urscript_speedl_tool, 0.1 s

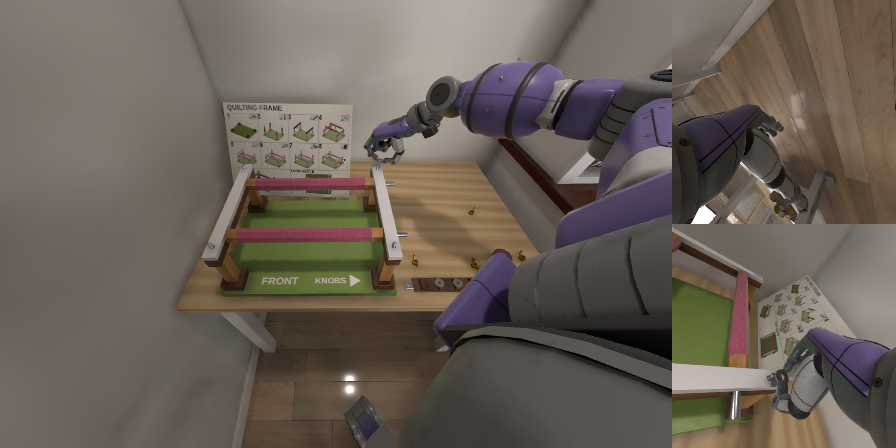R 127 374 552, -5 100 5, -86 -7 50, 8, tips 19 31 106, 18 63 109, 6 45 65, -10 42 57. L -10 841 -448, 92 40 -7, 33 -64 69, 96, tips 15 12 123, 21 -106 124, 4 -106 125, -13 -107 122. Base. Head -40 50. Camera 1324, 0 76 65, 100 0 0

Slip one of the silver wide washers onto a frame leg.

speedl(in_tool([0.024, 0.003, -0.004, -0.08, -0.06, 0.00]), a=5) # right
rq_move(255) # right
set_thumb([0.000, 0.000, 0.000]) # right
set_index([0.000, 0.000, 0.000]) # right
set_middle([0.000, 0.000, 0.000]) # right
set_ring([0.000, 0.000, 0.000]) # right
speedl(in_tool([0.000, 0.000, 0.000, 0.00, 0.00, 0.00]), a=5) # left
rq_move(0) # left
set_thumb([0.000, 0.000, 0.000]) # left
set_index([0.000, 0.000, 0.000]) # left
set_middle([0.000, 0.000, 0.000]) # left
set_ring([0.000, 0.000, 0.000]) # left
set_base([0.000, 0.000, 0.00])
set_head([0.00, 0.00])
